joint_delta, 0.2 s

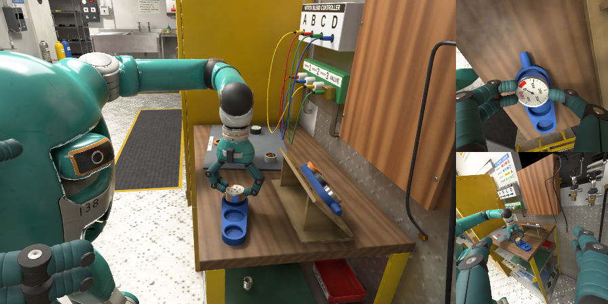R joints 18 47 64 132 -60 85 -90, 311 -317 317, 59 79 -14, 77 -61 -19, 126, tips 0 -75 146, 12 74 147, -12 74 147. L joints 88 56 -66 115 -92 91 64, 422 125 41, 1 -1 -100, 97 -23 1, 42, tips 0 32 131, 12 -28 130, -12 -28 130. Torso joints 454. Base. Camera 479 -473 445, -11 89 -44, 99 13 1

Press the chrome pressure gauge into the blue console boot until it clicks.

L495500498501495496499485t500481491i500516492m500516492 B500500500
